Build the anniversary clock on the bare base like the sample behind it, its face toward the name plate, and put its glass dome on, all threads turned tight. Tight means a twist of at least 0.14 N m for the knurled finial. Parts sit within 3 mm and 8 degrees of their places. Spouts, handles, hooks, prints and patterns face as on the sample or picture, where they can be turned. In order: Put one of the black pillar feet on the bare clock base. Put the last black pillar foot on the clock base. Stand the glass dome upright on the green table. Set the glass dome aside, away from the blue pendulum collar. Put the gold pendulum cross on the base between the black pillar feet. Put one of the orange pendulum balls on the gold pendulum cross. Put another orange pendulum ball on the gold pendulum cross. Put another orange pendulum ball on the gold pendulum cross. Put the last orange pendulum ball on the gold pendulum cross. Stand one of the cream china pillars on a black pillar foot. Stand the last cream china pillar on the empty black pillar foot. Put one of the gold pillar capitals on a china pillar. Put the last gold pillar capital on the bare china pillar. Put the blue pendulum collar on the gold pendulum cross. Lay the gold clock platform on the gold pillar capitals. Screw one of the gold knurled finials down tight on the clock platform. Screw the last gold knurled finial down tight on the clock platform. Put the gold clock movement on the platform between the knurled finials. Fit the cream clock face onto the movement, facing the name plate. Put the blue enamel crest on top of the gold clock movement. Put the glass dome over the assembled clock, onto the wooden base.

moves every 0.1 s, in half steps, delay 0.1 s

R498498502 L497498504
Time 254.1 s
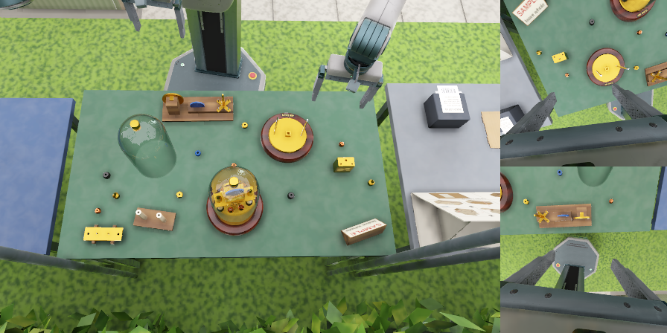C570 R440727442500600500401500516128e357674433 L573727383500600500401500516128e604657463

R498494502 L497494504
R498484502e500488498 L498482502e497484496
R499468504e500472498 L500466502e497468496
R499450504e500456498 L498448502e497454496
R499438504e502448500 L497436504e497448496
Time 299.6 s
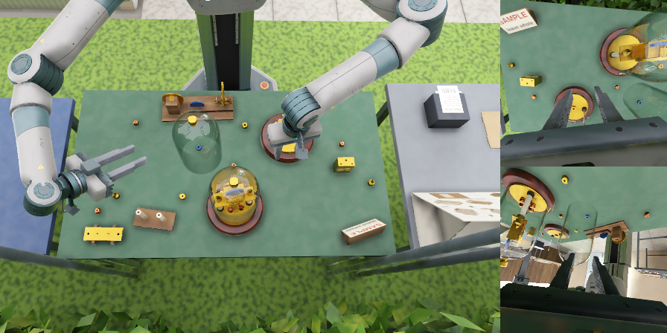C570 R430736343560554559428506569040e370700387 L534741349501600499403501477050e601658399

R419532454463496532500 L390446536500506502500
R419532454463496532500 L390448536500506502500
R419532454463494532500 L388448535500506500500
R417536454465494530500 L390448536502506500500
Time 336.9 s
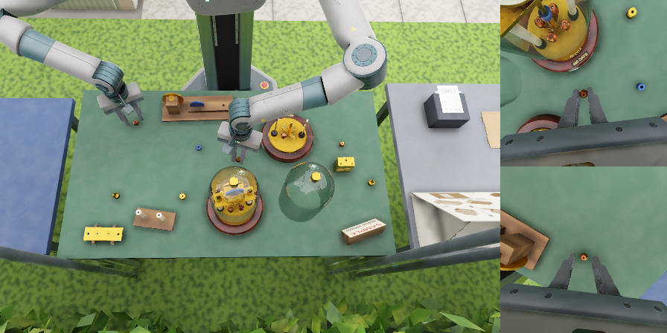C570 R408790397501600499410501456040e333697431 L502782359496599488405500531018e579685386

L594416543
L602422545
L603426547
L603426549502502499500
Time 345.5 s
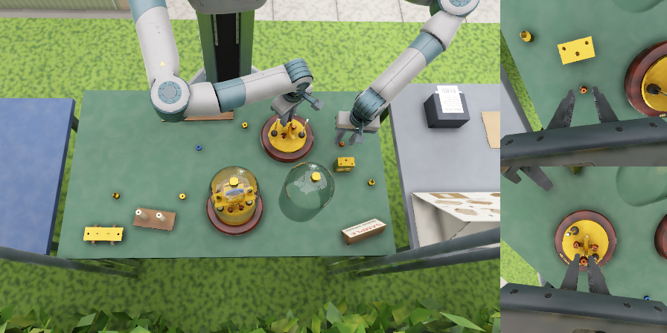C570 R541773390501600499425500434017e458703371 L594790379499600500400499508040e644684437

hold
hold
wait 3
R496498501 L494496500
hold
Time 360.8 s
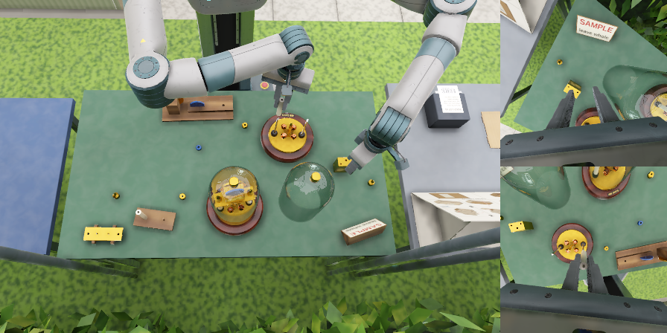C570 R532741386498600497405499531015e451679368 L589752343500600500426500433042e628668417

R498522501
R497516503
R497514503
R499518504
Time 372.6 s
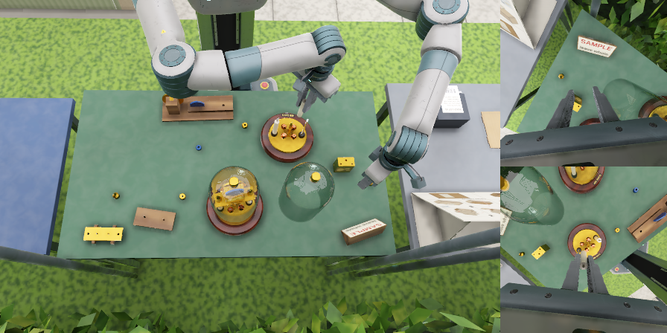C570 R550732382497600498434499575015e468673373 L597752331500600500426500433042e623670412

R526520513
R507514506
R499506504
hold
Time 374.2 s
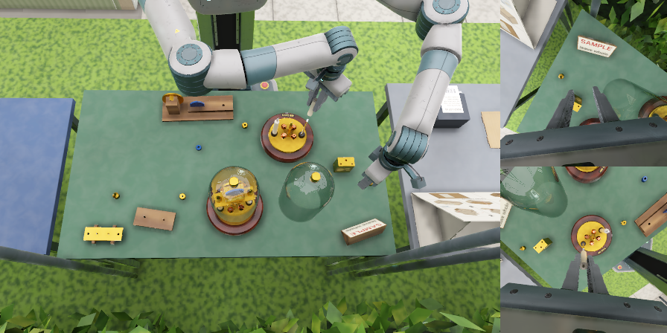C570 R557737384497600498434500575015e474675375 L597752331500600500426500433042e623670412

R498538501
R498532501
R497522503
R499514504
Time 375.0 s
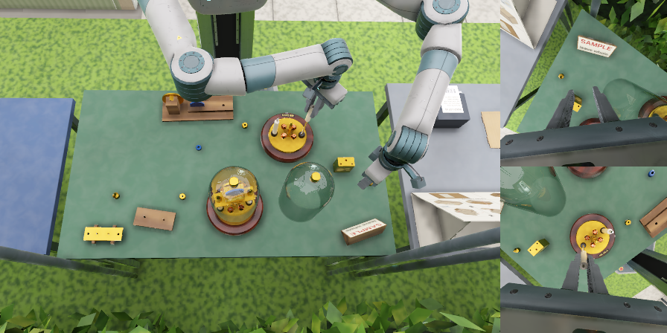C570 R557747384497600498434500575015e474681374 L597752331500600500426500433042e623670412

R494546500503500495500
R494558500
R494566500503500497500
R498572501
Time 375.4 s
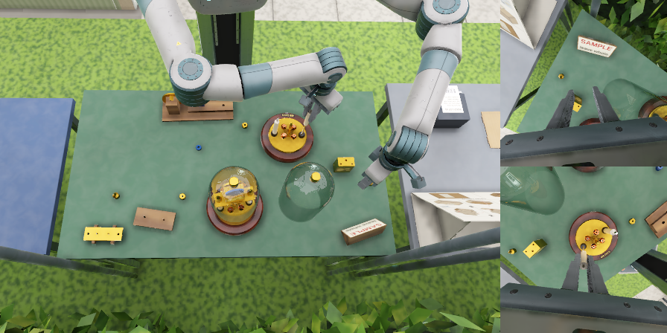C570 R556755384499600500434500575015e472687374 L597752331500600500426500433042e623670412

R498572501
R498568501
R498556501
R498538501
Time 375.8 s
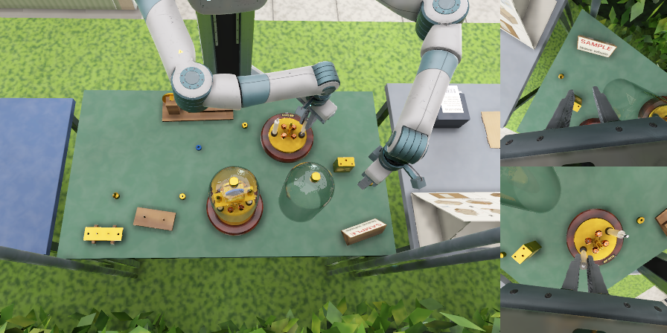C570 R556768384500600500434500575015e472695374 L597752331500600500426500433042e623670412

R498520501
R498508501
hold
hold
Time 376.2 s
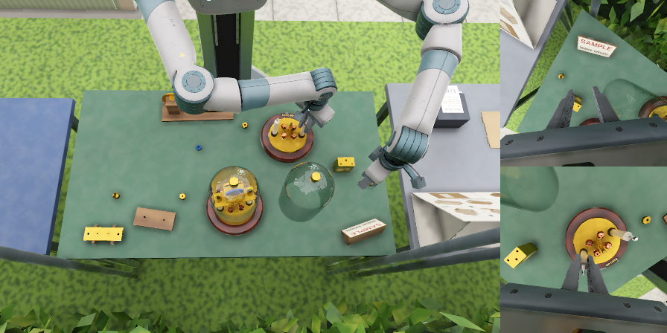C570 R556773384500600500434500575015e472698374 L597752331500600500426500433042e623670412

R498500501500500500510
R498500501500500500509
hold
hold
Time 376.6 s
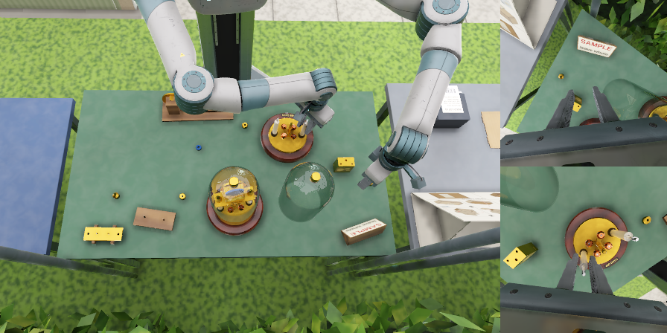C570 R556774384500600500434500575024e472698374 L597752331500600500426500433042e623670412

R497490503
R497476503
R498450501
R498420501
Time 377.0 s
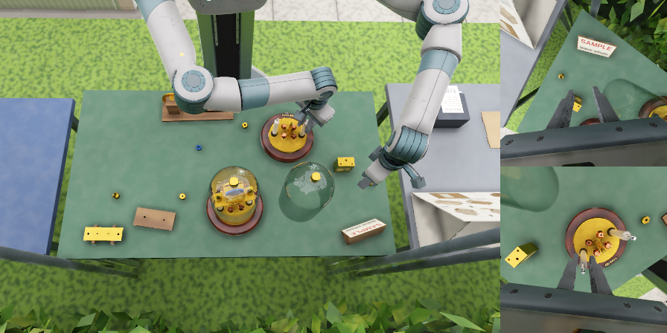C570 R556771384500600500434500575024e472697374 L597752331500600500426500433042e623670412

R492394500
R484380498
R463382491 L494492509
R439394482 L489484518
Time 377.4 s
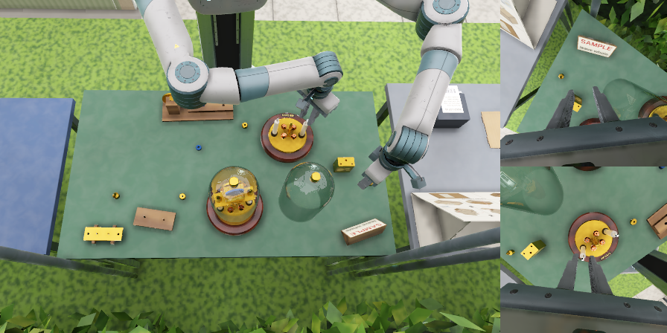C570 R554751383500600500433500575024e469684372 L597752331500600500426500433042e623670412

R414416474500500500518 L477478533
R395438467 L463478555
R383460464 L452484572
R378474462 L448490584
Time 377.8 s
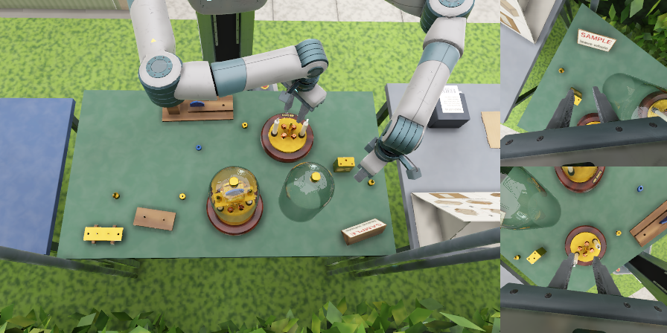C570 R540739378501600500433501575042e458678369 L593749337500600500426500433042e625668415

R376486462 L440494590e524486529
R376492462 L429496593
R374494459 L414496595
R374492459 L402498592
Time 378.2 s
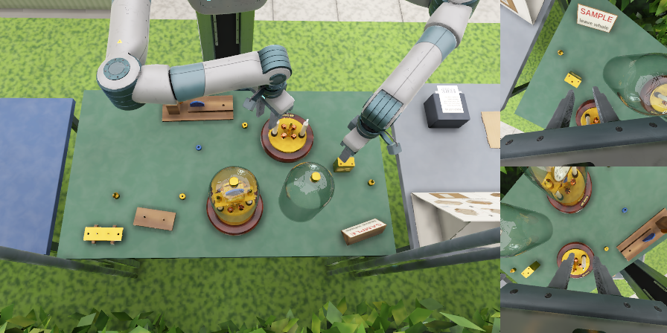C570 R516737370501600500433501575042e431677366 L580748355500600499426500433042e631665422

R375492457 L393496586
R377492456 L387498578e472486472
R380492453 L384498573e459482460
R382492447 L381498571
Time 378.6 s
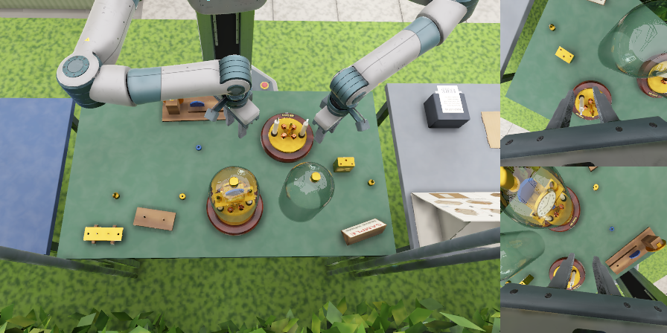C570 R497736363501600500433501575042e414677367 L564748368501600499426500433042e629663420

R385492442 L380498566
R386492436 L378496564
R392492429 L377498561
R399492420 L377498559e413486436
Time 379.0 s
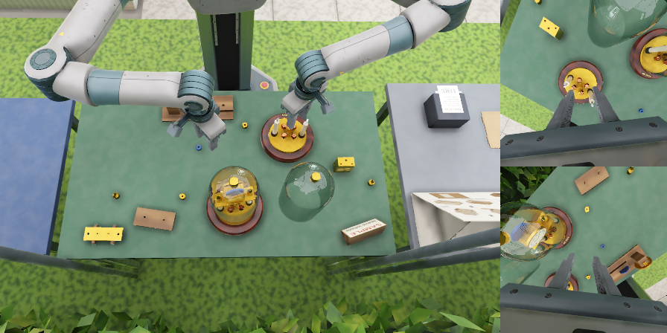C570 R474734351501600500433500575042e392678373 L540748380501600500426500433042e617659409

R408504414 L379506560e405488436
R417522413 L384516559
R431552422 L390538556
R446582437 L400560551
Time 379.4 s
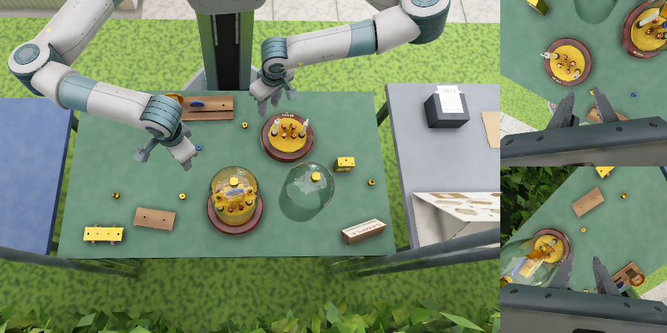C570 R460736337501600501433500575042e386679376 L521750389501600500426500433042e604657400

R463606458 L419586543
R479620476 L440606532
R490624489e501558502 L466620520
R499626498 L484626513
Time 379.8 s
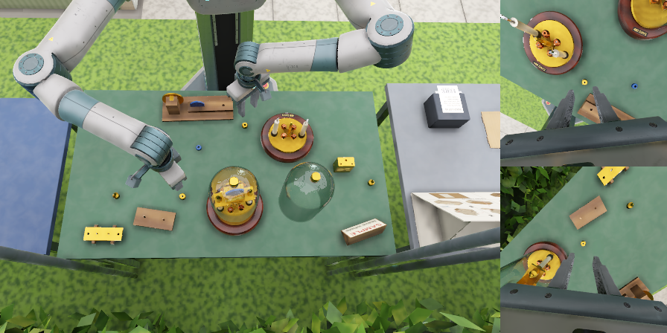C570 R453755329500600501433500575042e383688377 L507766396501600500426501433042e587666390

R502624500 L494618507e481590487
R503626503 L499600504e486574492
R501614502 L501572502
R499596504 L502544500
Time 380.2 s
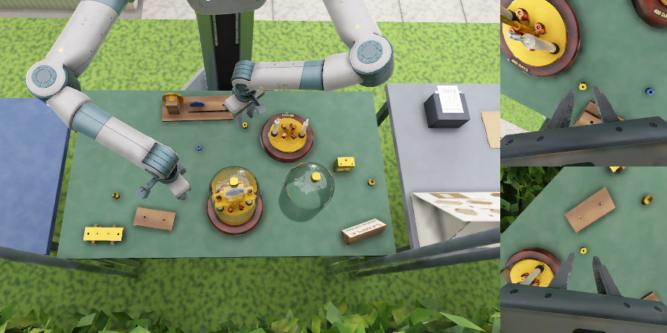C570 R453778329500600501433500575042e384699378 L506786397500600500426501433042e582682387

R501564502 L501522502
R501540502
R501520502
hold
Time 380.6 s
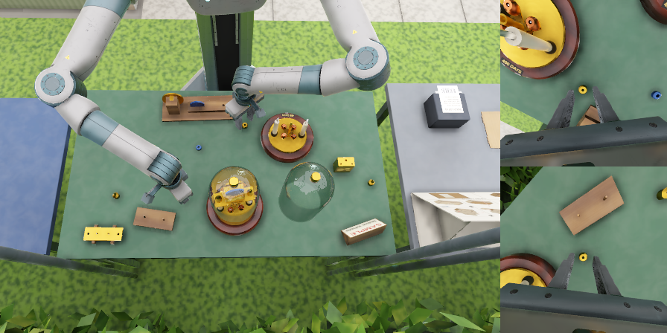C570 R453790329500600500434500575042e385706379 L506790397500600500426500433042e582687387

R501500502
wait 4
R505496503 L504500501
hold
hold
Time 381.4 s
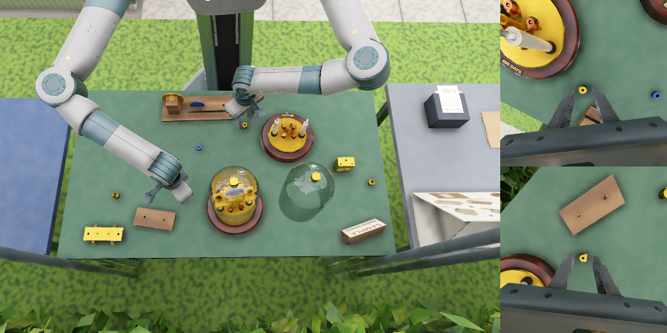C570 R453790329500600500434500575042e386707379 L506790397500600500426500433042e582687387

L503498503
R501498502
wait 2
L501506502
L501514502
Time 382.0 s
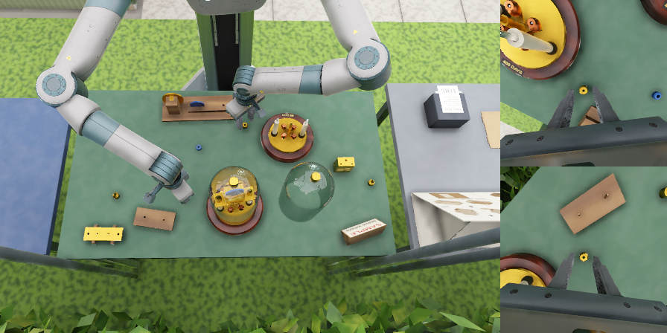C570 R454790329500600500434500575042e386707378 L506790397500600500426500433042e582687387

L501524504
L501528504
L501524502
L501516502
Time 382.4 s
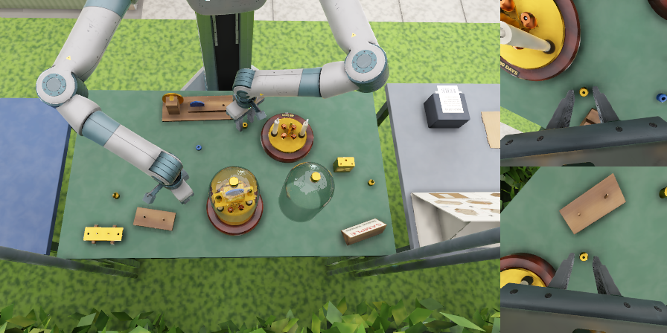C570 R454790329500600500434500575042e386707378 L506795397500600500426500433042e582691387

hold
hold
hold
L501498502500502500460
L501498502500502500460
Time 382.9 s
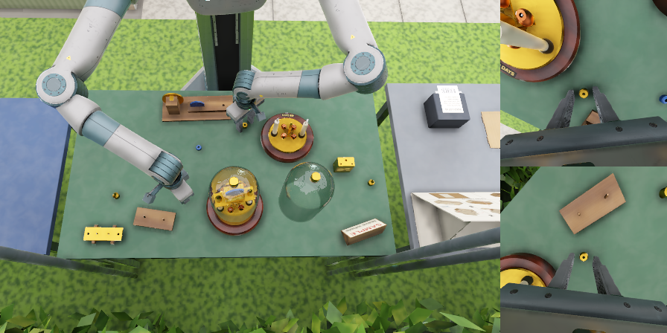C570 R454790329500600500433500575042e386707378 L506796397500600500426500433042e582692387

L502498500500500500460
hold
hold
L500500502500500500474
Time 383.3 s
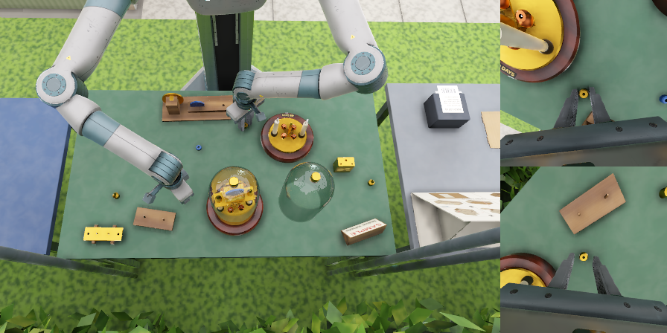C570 R454790329500600500434500575042e386707378 L506796397500600500425500434020e582692387

hold
hold
L501492502
L501478502
L508452500e508460502
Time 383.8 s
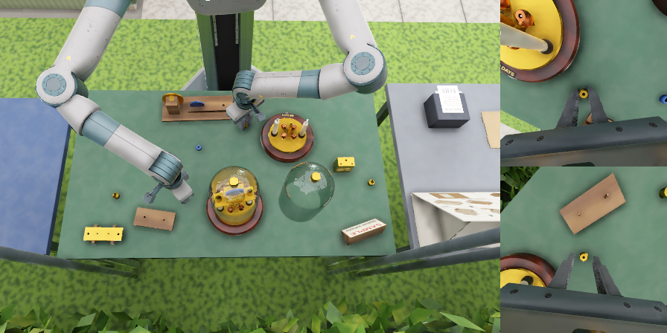C570 R454790329500600500434500575042e386707378 L506796397500600500425500434020e582692387

Re507498498 L518422494498500500500e521434505
L532396490e536412513
L546386483499500498500
L557382478499500498500
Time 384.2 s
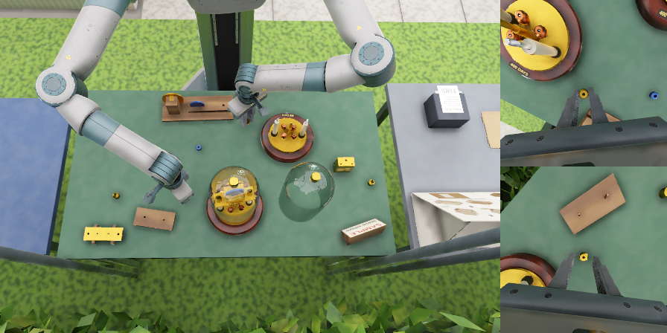C570 R454791329500600500433500575042e386706378 L509785396500600499425500433020e585682388

L567384474499500498500
L573388473499500498500
L575390472
L571400475499500498500e567432554
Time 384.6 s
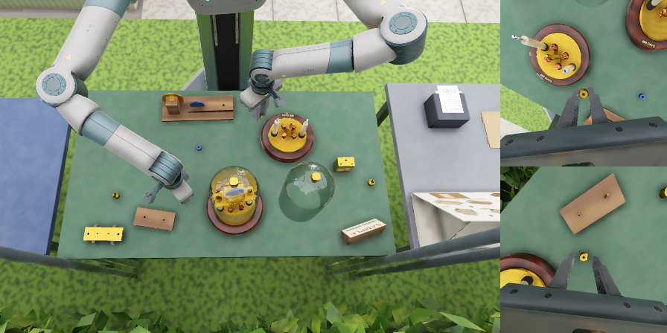C570 R454790329500600500434500575042e386707378 L520764391501600498425500434020e598666395

L559416478
L544438482
L528460489
L516478496
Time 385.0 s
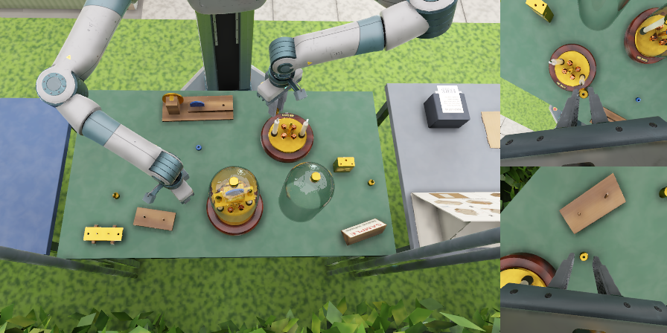C570 R454790329500600500434500575042e386706378 L531749387502600498425500434020e608655404

hold
hold
hold
hold
hold
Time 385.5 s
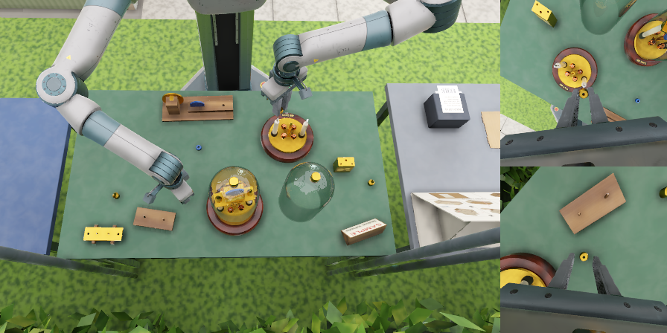C570 R454790329500600500433500575042e386706378 L533746386502600498425500434020e610654406

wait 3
R501506502 L500514502
R501514502 L500530500
R501524502 L500544500
R500528502 L500546500
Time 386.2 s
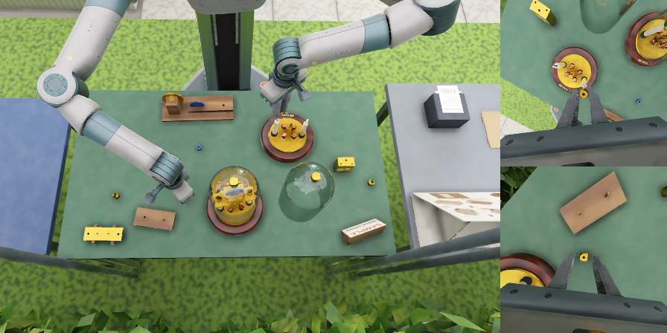C570 R454792329500600500433500575042e386707378 L532749386502600498425500434020e610655405

R500522502 L500538502
R499514504 L501526502
L501518504
R501502502 L499516504
